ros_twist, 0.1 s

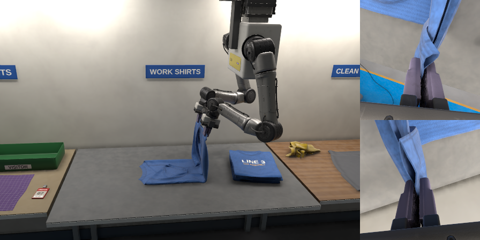R 250 -111 299, 26 0 -97, 97 0 26, 5. L 248 99 299, 25 0 -97, -97 1 -25, 5. Base. Camera 585 1593 944, -12 -93 -35, -99 12 2

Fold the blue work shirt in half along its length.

right_twist: {linear: {x: 0.122, y: -0.006, z: -0.063}, angular: {x: -0.01, y: 0.12, z: 0.00}}
right_gripper: {position: 0.000}
left_twist: {linear: {x: 0.120, y: -0.006, z: -0.057}, angular: {x: 0.00, y: 0.16, z: 0.00}}
left_gripper: {position: 0.004}
cmd_vel: {linear: {x: 0.000, y: 0.000}, angular: {z: 0.00}}
